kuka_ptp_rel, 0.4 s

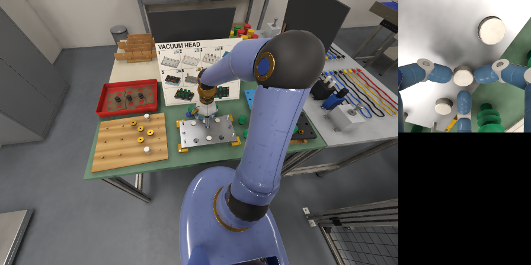R joints 18 20 29 118 -14 45 22, 451 43 33, 1 0 -100, 100 -4 1, 28, tips 0 -24 132, 19 10 132, -19 10 133. Torso joints 444. Base. Head -9 57. Camera 9 141 635, 53 -8 -84, -15 -99 0

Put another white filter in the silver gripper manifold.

PTP_REL {A1 -4.05, A2 -2.22, A3 1.95, A4 -7.18, A5 2.40, A6 9.26, A7 3.14}
GRIP(37.5)
